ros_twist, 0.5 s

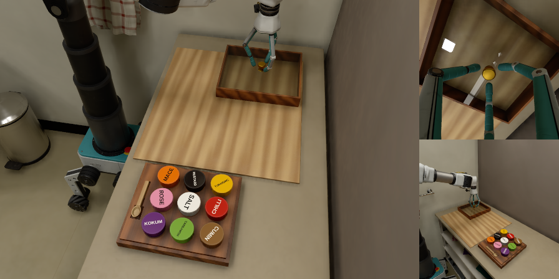R 641 56 75, 0 0 -100, 100 1 0, 41, tips 0 -27 200, 24 13 200, -23 14 199. Base. Camera 650 -950 870, -12 62 -78, 98 19 -1

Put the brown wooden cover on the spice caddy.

twist: {linear: {x: 0.000, y: 0.001, z: -0.002}, angular: {x: 0.00, y: 0.00, z: 0.00}}
gripper: {position: 0.020}
thumb: {thumb_x: 0.000, thumb_y: 0.026, thumb_z: 0.001}
index: {index_x: -0.022, index_y: -0.013, index_z: 0.000}
middle: {middle_x: 0.021, middle_y: -0.013, middle_z: 0.003}
cmd_vel: {linear: {x: 0.000, y: 0.000}, angular: {z: 0.000}}
